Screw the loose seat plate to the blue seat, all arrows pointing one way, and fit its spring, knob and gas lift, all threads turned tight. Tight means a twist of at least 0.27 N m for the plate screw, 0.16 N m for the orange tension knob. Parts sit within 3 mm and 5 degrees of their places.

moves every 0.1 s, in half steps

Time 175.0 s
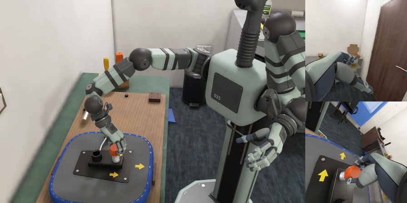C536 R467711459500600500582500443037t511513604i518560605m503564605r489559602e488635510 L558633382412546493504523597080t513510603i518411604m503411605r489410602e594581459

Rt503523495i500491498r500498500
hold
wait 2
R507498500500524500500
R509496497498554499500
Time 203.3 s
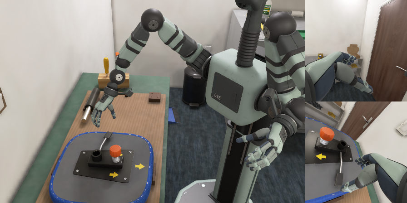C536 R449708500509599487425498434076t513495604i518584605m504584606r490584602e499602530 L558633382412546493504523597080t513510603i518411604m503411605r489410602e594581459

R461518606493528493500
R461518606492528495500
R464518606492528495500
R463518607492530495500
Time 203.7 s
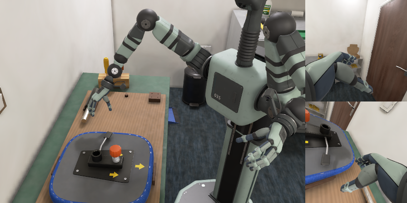C536 R442711519510597480414499449076t513495604i518584605m504584606r490584602e494608546 L558633382412546493504523597080t513510603i518411604m503411605r489410602e594581459

R462518605491530496500
R464518606491528496500
R464518606491528496500
R465516604491528496500
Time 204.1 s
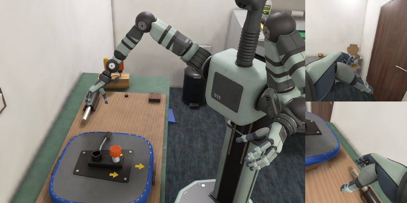C536 R432716544508595470404499470076t513495604i518584605m504584606r490584602e492615560 L558633383412546493504523597080t513510603i518411604m503411605r489410602e594581459

R465516604489528498500
R465518604491528499500
R465518604491530499500
R465516604489530498500
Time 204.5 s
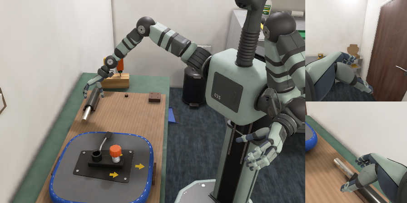C536 R424719563503593463401499488076t513495604i518584605m504584606r490584602e492625573 L558633383412546493504523597080t513510603i518411604m503411605r489410602e594581458

R467518598491526499500
R473526581494522498500
R482530557496516499500
R491532528497508501500
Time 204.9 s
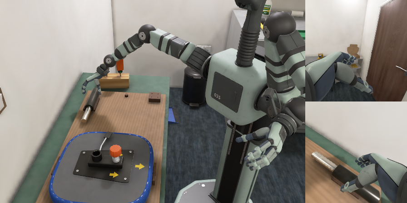C536 R417725581498591458400500505076t513495604i518584605m504584606r490584602e494638583 L558633383412547493504523597080t513510603i518411604m503411605r489410602e594581458

R500526507
R503512499
hold
hold
R504498498
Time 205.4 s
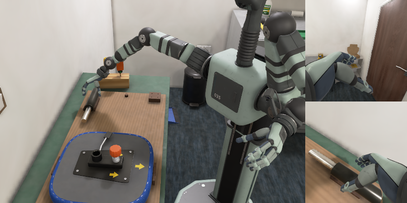C536 R417728581498591458400500505076t513495604i518584605m504584606r490584602e494642584 L558633382412546493504523597080t513510603i518411604m503411605r489410602e594581458

hold
R500500500500502500500
R493508503500504500500
R488518504500506500500
R491530503
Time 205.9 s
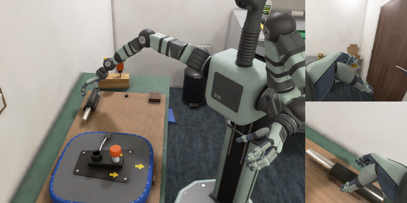C536 R415731581497591458400500508076t513495604i518584605m504584606r490584602e493645584 L558633382412546493504523597080t513510603i518411604m503411605r489410602e594581458

R499538502
R503538502502500501500
R504530501
R503522499
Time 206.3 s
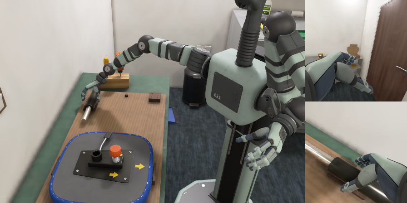C536 R414739582497591458400500508076t513495604i518584605m504584606r490584602e493653584 L558633383412547493504523597080t513510603i518411604m503411605r489410602e594581458

R503514499
R504506498
hold
hold
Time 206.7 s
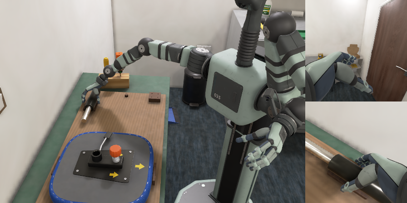C536 R414741581497591458400500508076t513495604i518584605m504584606r490584602e493655583 L558633383412546493504523597080t513510603i518411604m503411605r489410602e594581458

Rt500503500i500497500m500498500r500498500
Rt500506500i500495500m500496500r500496500
Ri500495500r500496500
Rt500505500i500495500m500496500r500496500
Rt500505500i500495500m500496500r500496500
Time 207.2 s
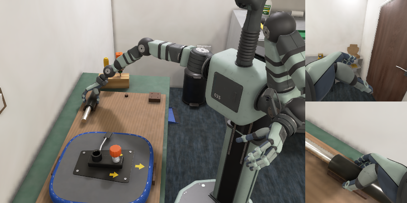C536 R414741581497591458400500508063t513502604i518577605m504579606r490579602e493655583 L558633383412546493504523597080t513510603i518411604m503411605r489410602e594581458

Rt500505500i500495500m500496500r500496500
Rt500505500i500495500m500495500r500496500
Rt500505500i500495500m500495500r500495500
Rt500499500i500495500m500495500r500501500
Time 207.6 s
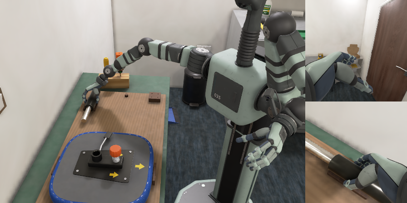C536 R415741581497591458400500508053t513506604i518570605m504573606r490575602e493655583 L558633383412546493504523597080t513510603i518411604m503411605r489410602e594581458

Rt500499500i500495500m500495500r500501500
R503498499i500495500m500500499
Ri500495500
Ri500495500
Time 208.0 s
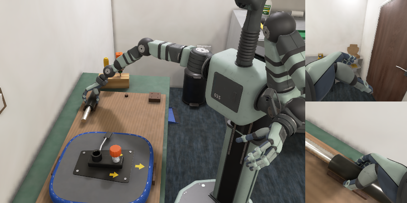C536 R414741581497591458400500508052t513504604i518564605m504573605r490577602e493655583 L558633383412547493504523597080t513510603i518411604m503411605r489410602e594581458

Ri500498500
Rt501516499i500492499m500496500r500498500
Rt503537492i499481495m500489499r500495500
Rt505553480i499471489m500483497r500492500
Rt505552479i499469488m500482496r500491500
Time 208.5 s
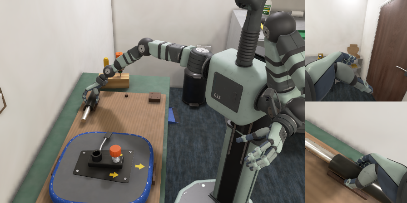C536 R414741581497591458400500508047t513509604i517564605m504572605r490575602e493655583 L558633383412547493504523597080t513510603i518411604m503411605r489410602e594581458

Rt506551477i500464486m500479495r500492499
Ri498461485r500492499
hold
Ri497460484r500493500
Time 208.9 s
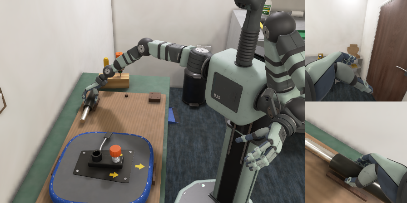C536 R414741581496591458400499509043t513512605i519567606m503570605r490569602e493655583 L558633382412547493504523597080t513510603i518411604m503411605r489410602e594581458

hold
hold
hold
hold
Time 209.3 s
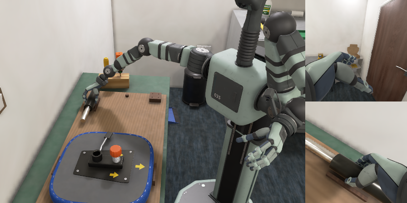C536 R414741581496591458400499508043t512512605i517566606m503569605r490568602e493655583 L558633383412546493504523597080t513510603i518411604m503411605r489410602e594581458

hold
hold
hold
Rt506551475i500462484
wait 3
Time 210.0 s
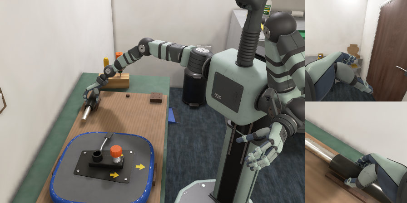C536 R415741582496591458400500508043t512510605i517564605m503567605r490567602e493655584 L558633382412546493504523597080t513510603i518411604m503411605r489410602e594581458

Ri500464485m501485495r500495500
R499490497
R499476497
R498454496
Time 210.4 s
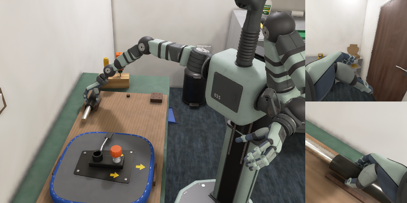C536 R415740582497591458400501508042t511510605i516564605m503565605r489565602e493654584 L557633383412547493504523597080t513510603i518411604m503411605r489410602e594581458

R500428493
R508412481502492504500
R513402466510482507500
R515408452515476510500
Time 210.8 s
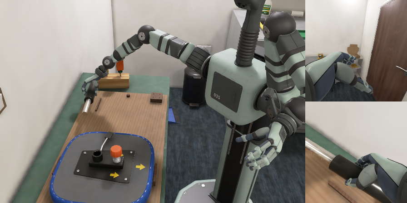C536 R415726578497592461400498503042t510510604i516564605m503565605r489565602e493639582 L558633383412546493504523597080t513510603i518411604m503411605r489410602e595581458

R515426445518472512500
R517444442518470512500t509552475m501488497r500495499
R515450441518468512500
R516452439519468510500
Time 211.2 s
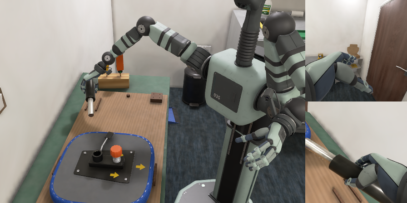C536 R418714567496596472402491481042t511510605i517564605m504565605r489565602e493625573 L557633382412547493504523597080t513510603i518411604m503411605r489410602e594581458

R518454440521468512500
R521452439520470513500
R521454439518470512500
R518452440519470510500
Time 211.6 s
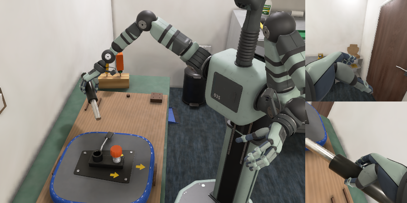C536 R422706554492599487411487455042t513510605i517564605m504565605r489564602e493615563 L558633382412547493504523597080t513510603i518411604m503411605r489410602e595581458

R518454443519468510500
R518454440518468512500
R521456439517470514500
R522456438517470514500
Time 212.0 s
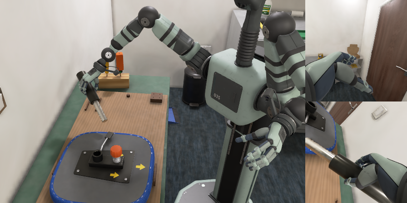C536 R425698542485599497425487435042t513510605i517564605m504565605r489564602e496607552 L557633383412547493504523597080t513510603i518411604m503411605r489410602e594581458

R522456438516468515500
R521456439515468514500
R522458441513470516500
R522460441512470518500
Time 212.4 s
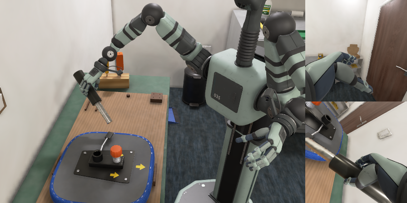C536 R428691529474597503444487418042t514510605i517564605m504565605r489564602e500601543 L558633383412547493504523597080t513510603i518411604m503411605r489410602e594581458

R523460439512468518500
R523460439511468519500
R523462439508470520500
R522462441508470520500
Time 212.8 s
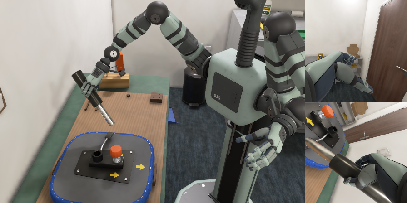C536 R432685516460592502465487407042t515510605i517564605m504565605r489563602e504597535 L558633382412547493504523597080t513510603i518411604m503411605r489410602e594581459

R524464442507468522500
R524464442505468522500
R523468443503470521500t503552475
R521468442503470521500
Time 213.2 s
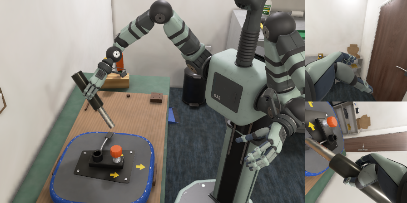C536 R435679504447585495489487401042t515510605i517564605m504565605r489563602e508594531 L558633382412547493504523597080t513510603i518411604m503411605r489410602e594581459

R523470443502468523500
R523470443500468522500
R524472446497470522500
R521472447497470522500t501552475
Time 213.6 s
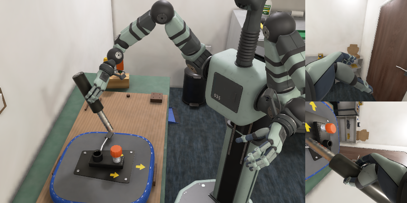C536 R439674492437575481514486402042t515510605i517564605m504565605r489563602e509594529 L558633382412547493504523597080t513510603i518411604m503411605r489410602e594581459

R522474448497470522500
R521474447497468522500
R521476447496468524500
R520476448495470523500
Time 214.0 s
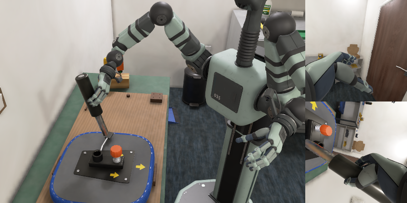C536 R442669480432564464538488408042t513510605i517564605m504565605r489564602e508595528 L558633382412547493504523597080t513510603i518411604m503411605r489410602e594581459

R521476449495470523500
R521474449497470522500
R520476448497470522500
R519480446496470524500e482516502
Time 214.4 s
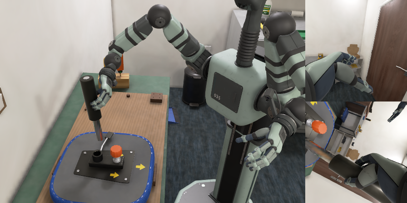C536 R445665468433552447559493419042t513510605i517564605m504565605r489564602e506597526 L558633382412547493504523597080t513510603i518411604m503411605r489410602e594581459

R520488448495468523500e475520505
R516504458497474519500e473526497
R510526473500484512500e470532495
R509540487498492506500e470530502
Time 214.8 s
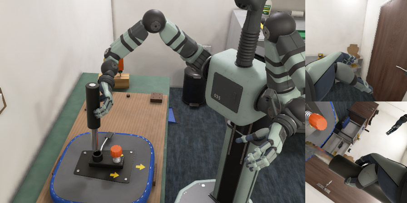C536 R447667460437543436571499429042t513510605i517564605m504565605r489564602e501602526 L558633382412547493504523597080t513510603i518411604m503411605r489410602e594581459

R507534497e476524508
R505518503e486516507
R505504503e493508503
R506496502e497502501
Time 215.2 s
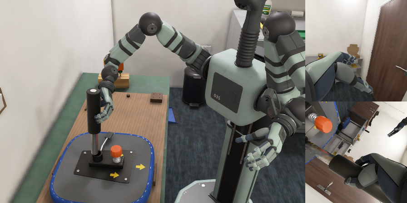C536 R447673460437542435572499430042t513510605i517564605m504565605r489564602e498605527 L558633382412547493504523597080t513510603i518411604m503411605r489410602e594581459

Re498502499
hold
hold
hold
R506492502
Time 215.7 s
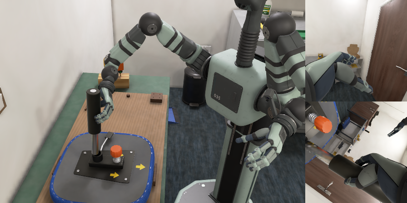C536 R447673459437542435572499430042t513510605i517564605m504565605r489564602e498605527 L558633382412547493504523597080t513510603i518411604m503411605r489410602e594581459

R507492500
hold
Rt502552475i499464485m499488496r501497500
hold
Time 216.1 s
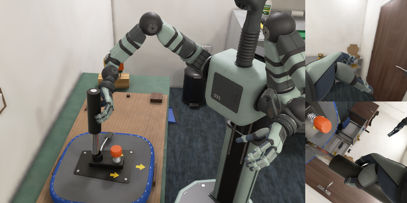C536 R448673459437542435572499430042t513510605i517564605m504565605r489564602e498605527 L558633382412547493504523597080t513510603i518411604m503411605r489410602e594581459

R503494502503500499500
R503496502508500498500
R504500501512500496500
R504502501509500497500t510550476i495465486m500486496
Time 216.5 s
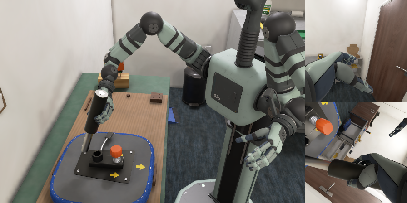C536 R448674460438545436572501430040t505512604i522564606m503566605r490566603e499604526 L558633382412547493504523597080t513510603i518411604m503411605r489410602e594581459

R504502501
R503500502t513550476i495465485r500494499
hold
hold
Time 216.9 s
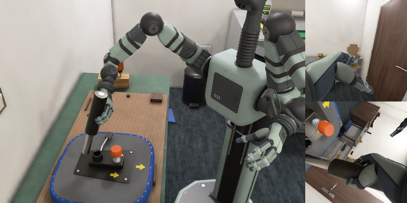C536 R448675459438548438572502430041t507512604i520564606m502566605r489564603e499604525 L558633382412547493504523597080t513510603i518411604m503411605r489410602e594581459

Rt511550476i496463485
hold
R504494501502500497500
R503494499503500492500t509551475i496462484m501488496
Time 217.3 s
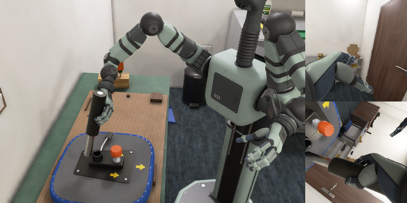C536 R448675459439549438572501430041t512511604i520565606m502565605r489562602e499604525 L558633382412547493504523597080t513510603i518411604m503411605r489410602e594581459

R501492498503500488500
R500492500504500483500
R500490500504500479500
R499492497504500479500
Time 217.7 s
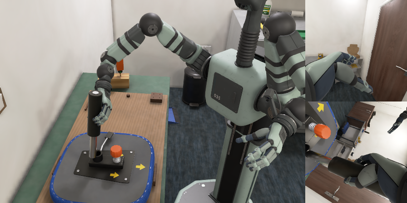C536 R447675459445558439572495430041t515511605i520565606m503564604r490561602e498605526 L558633382412547493504523597080t513510603i518411604m503411605r489410602e594581459

R499492497505500482500
R501492498504500483500
R503490499504500486500
R503492499504500491500
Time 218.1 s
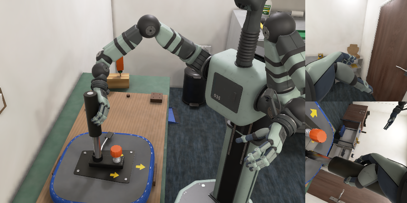C536 R446675458452565441571488430041t515511605i520565606m503564604r490561602e496607527 L558633382412547493504523597080t513510603i518411604m503411605r489410602e594581459

Rt503551475i496461483m501489497r501498500
hold
R506492502
R506492502500500500500
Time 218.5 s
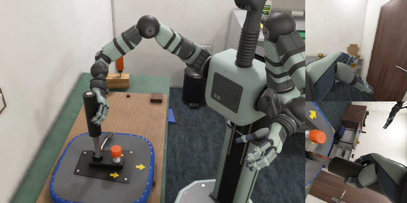C536 R446675458454568442570487430041t514511604i520565606m503564604r490561602e495608527 L558633382412547493504523597080t513510603i518411604m503411605r489410602e595581459

hold
hold
hold
R504494501503500502500
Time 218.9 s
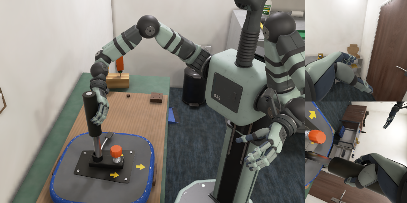C536 R446675458454568442570487430041t514511604i520565606m503564604r490561602e495608527 L558633382412547493504523597080t513510603i518411604m503411605r489410602e594581459

R504492501505500503500
R504490501507500504500
R503492502509500504500
R503492502508500503500
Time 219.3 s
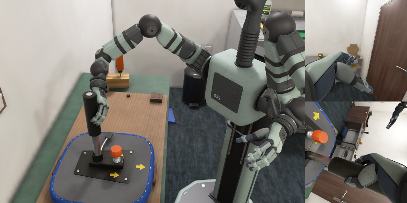C536 R446675458453570446571493429041t514511604i520565606m503564604r490561602e497606525 L558633382412547493504523597080t513510603i518411604m503411605r489410602e594581459

R504492501505500503500
R506492502503500502500
R506494502
hold
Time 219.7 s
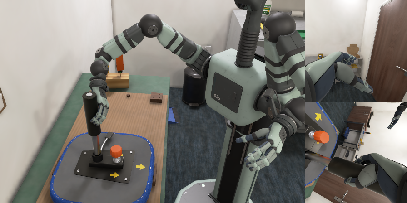C536 R446675458452570448571495429041t514511604i520565606m503564604r490561602e498606524 L558633382412547493504523597080t513510603i518411604m503411605r489410602e594581459

hold
R503494502
R503496502
R503500502
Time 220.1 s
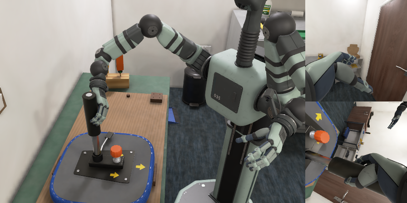C536 R445675458452570447571495429041t514511604i520565606m503564604r490561602e498606524 L558633382412547493504523597080t513510603i518411604m503411605r489410602e594581459

R505502503
R505504503
R505504503
R504506501
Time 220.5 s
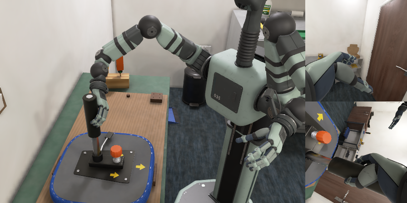C536 R445677459452570447571495429041t514511604i520565606m503564604r490561602e497607524 L558633382412547493504523597080t513510603i518411604m503411605r489410602e594581459

R504506501t504551475i497461482m502488497r500497499
R504506501
R506504502
R506504502
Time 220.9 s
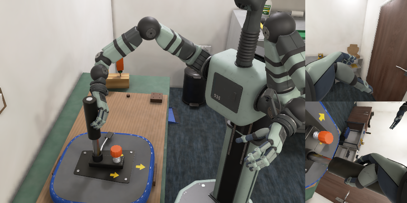C536 R445680458452570447571495429041t514511604i519565606m504565605r490561602e496608524 L558633382412547493504523597080t513510603i518411604m503411605r489410602e594581459

R506504502
R504506501
R504506501
R503506502
